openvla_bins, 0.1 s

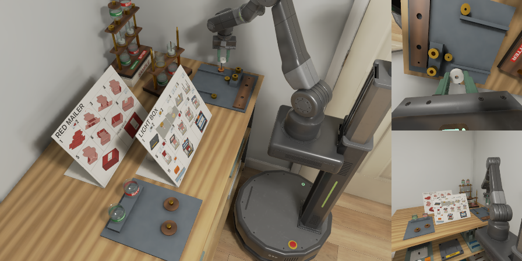R 136 -358 1676, 0 66 75, -100 -3 4, 31. Base. Camera 1165, 0 -65 -76

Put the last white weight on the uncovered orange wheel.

128 118 138 128 130 130 1 128 128 128
